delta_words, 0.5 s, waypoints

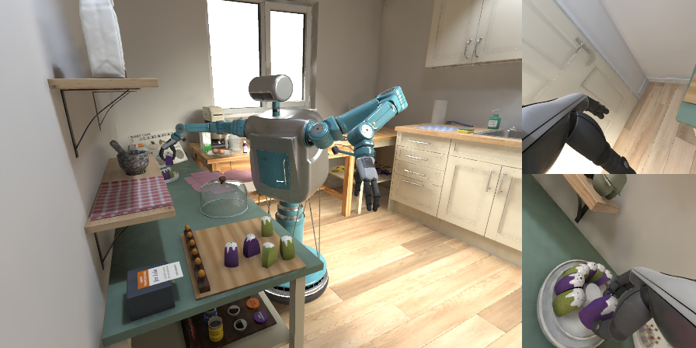R -632 418 1743, -6 99 12, -92 0 -40, 41, tips 15 18 124, 24 74 125, 6 73 125. L 326 345 803, 0 100 0, -4 0 100, 96, tips 15 12 123, 21 -106 124, 4 -106 125. Base. Camera 556, -1 30 95, 100 2 0

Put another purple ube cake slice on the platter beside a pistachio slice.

R left 4 down 20 near 3 tipaway 1 tipright 1 close 15t500510498i500495499m500495499 L right 0 B500500500
